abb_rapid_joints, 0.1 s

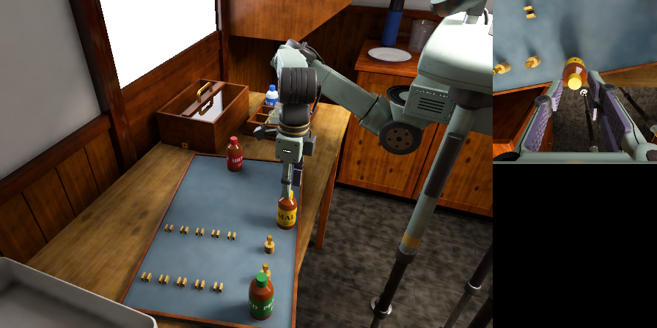R joints -5 114 -69 110 -60 100 109, 387 376 142, 0 0 -100, 22 -98 0, 36. Torso joints 584. Base. Camera 120 952 665, 45 -67 -59, -83 -55 -1
MoveAbsJ [-5.2,113.7,-69.2,109.6,-60.1,100.0,109.3], vmax, fine, tool0;
g_MoveTo 36.4;
Set_torso [584.3];
Set_base [0.0,0.0,0.0];

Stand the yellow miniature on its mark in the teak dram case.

MoveAbsJ [-4.9,112.8,-70.5,111.2,-61.3,98.6,109.7], vmax, fine, tool0;
Set_base [0.1,-0.1,0.0];
